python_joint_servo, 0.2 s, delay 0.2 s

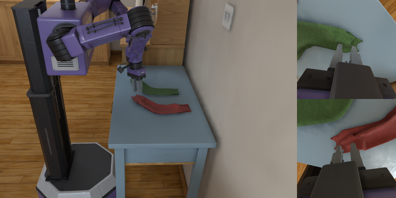R joints 111 5 53 113 -67 -68 82, 358 -5 795, 9 -11 -99, 61 -78 14, 22. L joints 110 64 45 136 -88 -67 -61, 351 198 795, 7 -12 -99, -47 87 -14, 22. Torso joints 705. Base. Camera 297 -1147 1440, 9 85 -52, 100 -8 4
right.servo_j([1.944, 0.079, 0.928, 1.974, -1.172, -1.181, 1.427])
right.gripper.move(0.022)
left.servo_j([1.913, 1.121, 0.782, 2.367, -1.528, -1.171, -1.068])
left.gripper.move(0.022)
torso.move(0.705)
base.move(0.000, 0.000, 0.000)

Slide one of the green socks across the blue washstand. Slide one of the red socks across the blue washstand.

right.servo_j([1.891, 0.048, 0.882, 1.938, -1.241, -1.133, 1.428])
right.gripper.move(0.044)
left.servo_j([1.842, 1.072, 0.764, 2.316, -1.619, -1.096, -1.052])
left.gripper.move(0.044)
